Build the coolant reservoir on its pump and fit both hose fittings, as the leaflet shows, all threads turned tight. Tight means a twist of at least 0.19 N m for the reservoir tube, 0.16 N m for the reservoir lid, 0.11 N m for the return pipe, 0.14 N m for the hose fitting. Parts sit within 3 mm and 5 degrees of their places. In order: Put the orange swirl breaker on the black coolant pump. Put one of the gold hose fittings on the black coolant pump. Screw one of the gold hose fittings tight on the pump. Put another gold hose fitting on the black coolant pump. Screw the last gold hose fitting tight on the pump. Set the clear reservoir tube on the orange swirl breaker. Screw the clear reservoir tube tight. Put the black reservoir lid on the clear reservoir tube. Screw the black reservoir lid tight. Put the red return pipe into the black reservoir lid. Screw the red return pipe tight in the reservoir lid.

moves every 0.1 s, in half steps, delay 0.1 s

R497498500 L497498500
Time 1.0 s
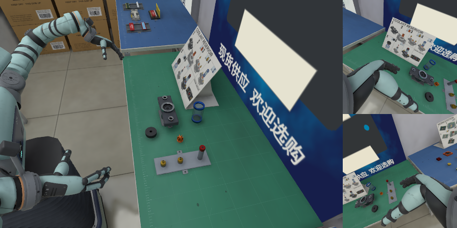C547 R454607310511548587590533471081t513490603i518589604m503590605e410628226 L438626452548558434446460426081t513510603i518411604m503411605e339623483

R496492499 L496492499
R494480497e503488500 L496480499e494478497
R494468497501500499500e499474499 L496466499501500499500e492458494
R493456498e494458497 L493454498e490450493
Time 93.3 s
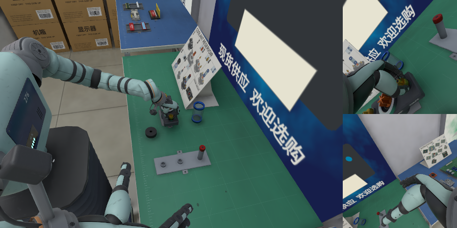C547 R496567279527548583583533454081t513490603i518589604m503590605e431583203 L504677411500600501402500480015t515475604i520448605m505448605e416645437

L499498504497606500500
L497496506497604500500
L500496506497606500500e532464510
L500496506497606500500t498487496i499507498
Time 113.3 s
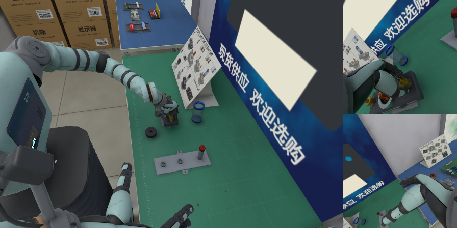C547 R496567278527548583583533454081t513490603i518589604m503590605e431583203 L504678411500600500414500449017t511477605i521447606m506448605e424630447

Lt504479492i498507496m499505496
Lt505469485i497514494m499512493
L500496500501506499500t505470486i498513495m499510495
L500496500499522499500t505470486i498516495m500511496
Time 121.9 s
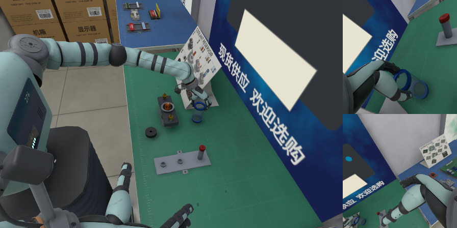C547 R496567278527548583583533454081t513490603i518589604m503590605e431583203 L538674424500600501405500532048t513489605i520428605m505429605e445614438

hold
hold
hold
L497480500499492499500e498482510
L494462500500484500500t501485498i499508499m500506499e494470523
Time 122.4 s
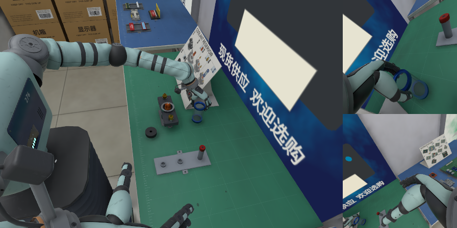C547 R496567278527548583583533454081t513490603i518589604m503590605e431583203 L538675424501600501405500532047t513490604i520429605m505430605e445614438

L489446503500478500500e490464530
L483434503500472500500m500505499
L472426502500468500500i499508500
L460426505500466500500
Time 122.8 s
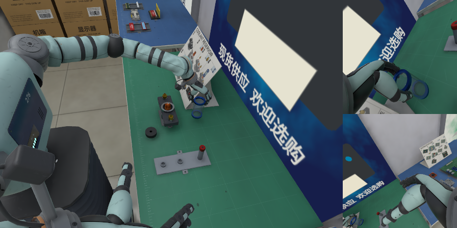C547 R496567279527548583583533454081t513490603i518589604m503590605e431583203 L536664424501600501401501516048t513490604i520429605m505430605e442606444

L446432508499464501500
L436440509499464501500
L429452510499464501500t501484498i499510499m500507499
L423462510499464501500
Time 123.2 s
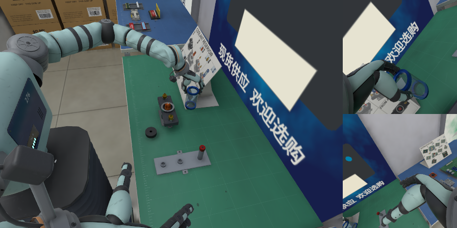C547 R496567278527548583583533454081t513490603i518589604m503590605e431583203 L525650426501600501401501489048t513490604i520429605m505430605e434596454

L421474510500464503500
L421484510500464503500
L428496509500468503500t500484498i500509500
L440508508500474503500
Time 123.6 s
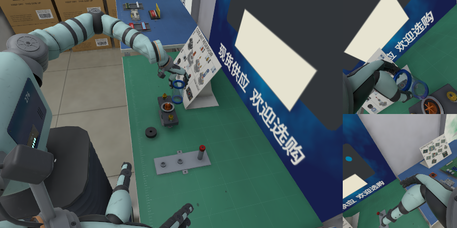C547 R496567279527548583583533454081t513490603i518589604m503590605e431583203 L509644428501600501407501463047t513490604i520429605m505430605e424590460

L463518505499478501500t500485498m500506499
L483522503499482501500
L493516501501490501500t501485498
L494508500
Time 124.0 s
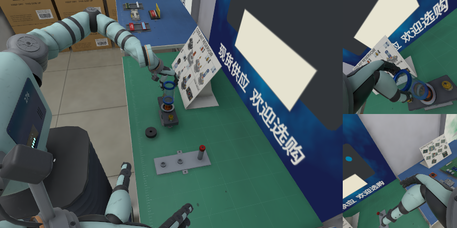C547 R496567279527548583583533454081t513490603i518589604m503590605e431583203 L500648429501600500415501447047t512490604i521429606m505430605e421590462

hold
hold
hold
hold
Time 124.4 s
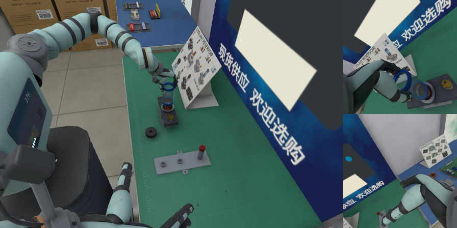C547 R496567279527548583583533454081t513490603i518589604m503590605e431583203 L500649429500600501416501446047t512490604i521429606m505430605e421591462

L500498500
L500500500t502484498i498509499
L497502500
L497504500
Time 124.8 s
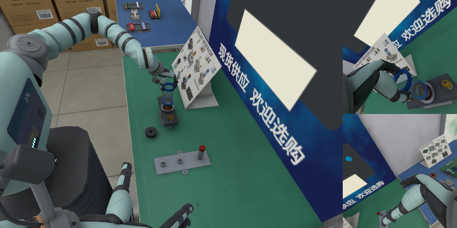C547 R496567279527548583583533454081t513490603i518589604m503590605e431583203 L500650429500600501416501446047t512490604i521429606m505430605e422591461

L497506500
L497506500
L497506500
L497506500
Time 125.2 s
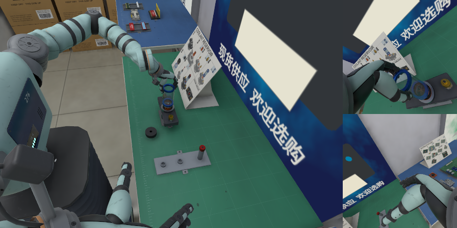C547 R496567279527548583583533454081t513490603i518589604m503590605e431583203 L500652429500600501416501446047t513490604i520429605m505430605e422592461

L497506500
L497506500
L497506500
L497508500
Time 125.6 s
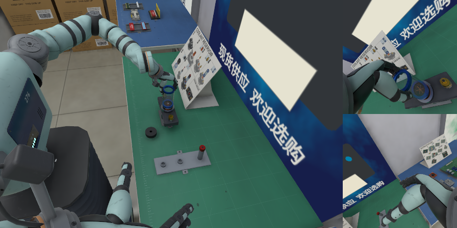C547 R496567279527548583583533454081t513490603i518589604m503590605e431583203 L500654429500600501416501446047t513490604i520429605m505430605e422593461

L497508500
L499506499
L500506500
L499496501t502483498i500506500m501504500
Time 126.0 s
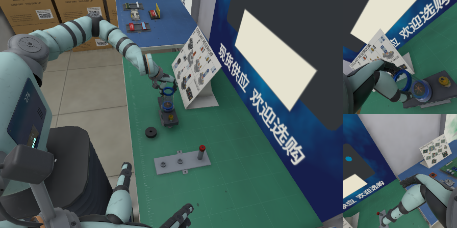C547 R496567279527548583583533454081t513490603i518589604m503590605e431583203 L500656429500600501416501446048t512491604i519431605m505431605e422595461

hold
hold
hold
hold
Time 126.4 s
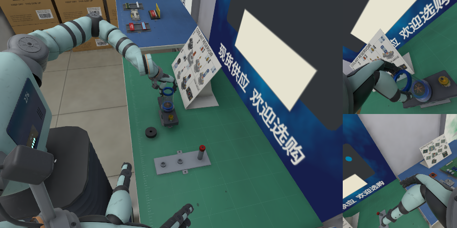C547 R496567279527548583583533454081t513490603i518589604m503590605e431583203 L499656429500600501416501446048t512491604i520430605m505431605e422595461

hold
L501498501500528500500t501483498i499508499m500505499
L501498501499556501500t502482498
L500498500497576500500
L497498500497590500500
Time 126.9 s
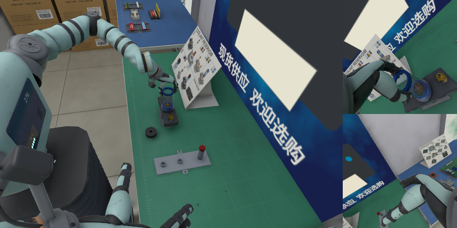C547 R496567278527548583583533454081t513490603i518589604m503590605e431583203 L500656429500600501407500464047t512491604i520430605m505431605e418594463

L497498500499594501500
L497498500499592501500
L500496500499590499500
L500496500499590499500
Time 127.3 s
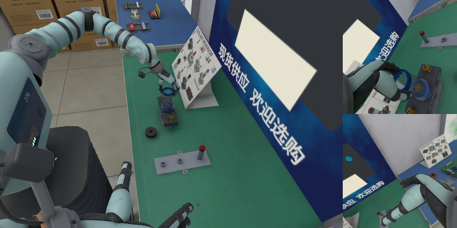C547 R496567279527548583583533454081t513490603i518589604m503590605e431583203 L500656429499600501405499532047t513489605i520429605m505430605e414590465

L499496499499594499500
L499496499497596500500
L497496497499598501500t500484498i499511500m500507499
L496496499500598500500t500486498i499510500
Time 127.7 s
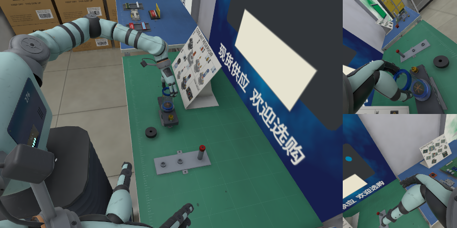C547 R496567279527548583583533454081t513490603i518589604m503590605e431583203 L500656429501600500449500586047t513489605i520428605m505429605e420598462

L496496499500584500500t500494500i500504500m500503500
L496496499500564500500t501500500i500500499m501500500
L496496501503524500500t501501500i500499500m500499500
L496496501503478500500t501501500i500498500m500498500e486490511
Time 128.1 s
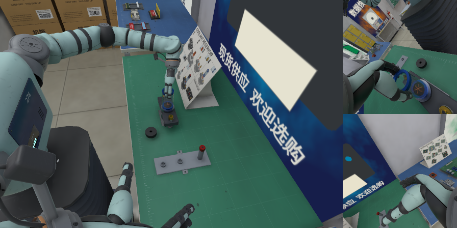C547 R497567278527548583583533454081t513490603i518589604m503590605e431583203 L500656429501600498509502600049t512490605i520428605m505429605e433602453

L494498503501438501500t501502500i500497500m500498500
L494498503500414500500t501503500i500496500m500496500
L496498501500404500500t501506500i500495500m500495500
L497498500500400500500t500505500i500498500
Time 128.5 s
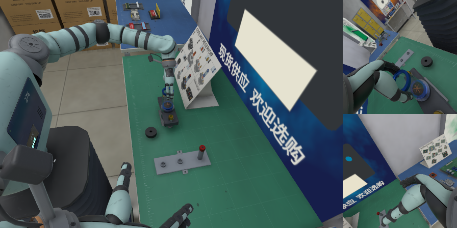C547 R496567279527548583583533454081t513490603i518589604m503590605e431583203 L500656429500600500471500596054t513492605i520425605m505426605e425600459

L499498499500402497500i500501500m500499500e456454523
L499496499500406497500
L497496497499410499500
L496496496499412499500
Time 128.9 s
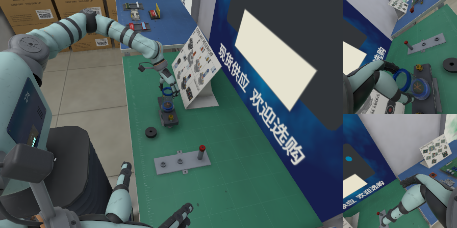C547 R496567279527548583583533454081t513490603i518589604m503590605e431583203 L500657429499600501415498552061t513497605i520424605m505423605e415591464

L497496497500410497500
L499496499501406496500
L501494499501402496500
L500496497500400497500
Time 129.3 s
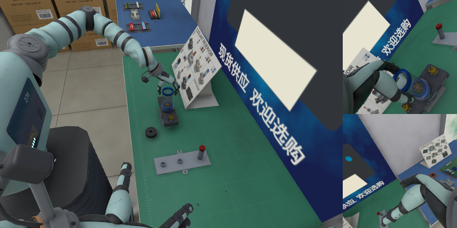C547 R496567279527548583583533454081t513490603i518589604m503590605e431583203 L499657429499600501401499486061t513497605i520424605m505423605e416590464

L499496499501406499500t500497500i500505500m500504500
L499496499504420499500t500496500m500505500
L499496499504442499500i500506500m500505500
L499496499501470499500t500501500i500505500m500505500
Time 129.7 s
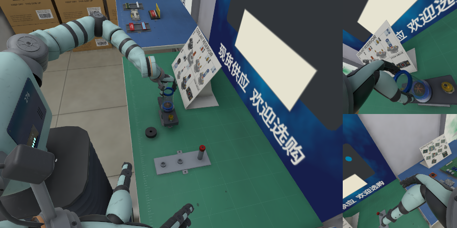C547 R496567279527548583583533454081t513490603i518589604m503590605e431583203 L500657429500600500433500426056t513495605i520427605m505426605e427594458

Lm500505500
Lt501498500i500501500m500501500
Lt501490500i500503500m500503499
L497498500500510500500t501484499i500506500m500505499
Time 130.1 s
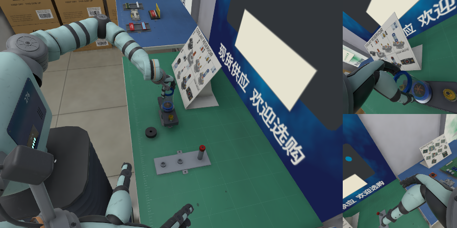C547 R496567279527548583583533454081t513490603i518589604m503590605e431583203 L500656429500600501443501418052t513496605i520431605m505431605e430594456

L497498500500534500500t501483499i500507500m500506499
L497498500499560501500t500482498i500510499m500507499
L499498501499582501500
L497498503499594499500i499511499m500508499e442482529
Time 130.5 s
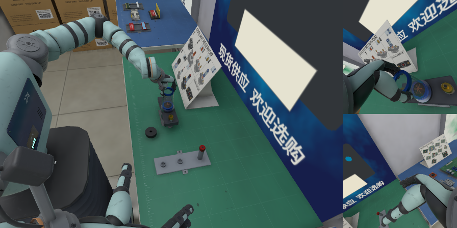C547 R496567278527548583583533454081t513490603i518589604m503590605e431583203 L500656429500600501424500435047t513492605i520432605m505432605e425594459

L496498501499600499500t501483498
L494498500499598501500
L496498501497592500500
L496498501497588500500
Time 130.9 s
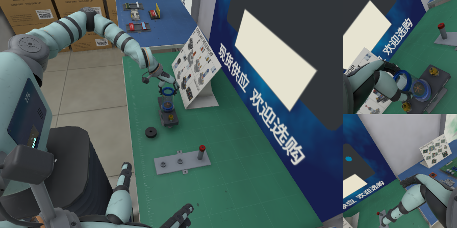C547 R496567279527548583583533454081t513490603i518589604m503590605e431583203 L500657429499600502400499501047t513491605i520431606m505432605e415590464

L497498503499586499500e506520497
L497498503499588499500
L496498501497592500500t499485498
L496498501499596501500
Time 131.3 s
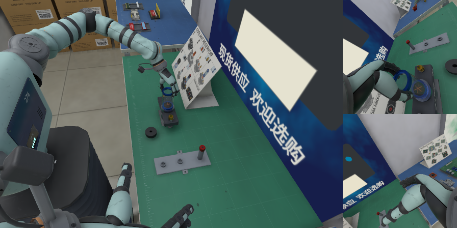C547 R496567278527548583583533454081t513490603i518589604m503590605e431583203 L500656429501600501422500563047t514491605i520431606m505432605e415593464

L497496503499598501500
L497496503499598501500t500488499i499511499m500508498
L497496503500584500500t500495500i500505500m500503500
L497496503500564500500t500501500i500499500m500501500
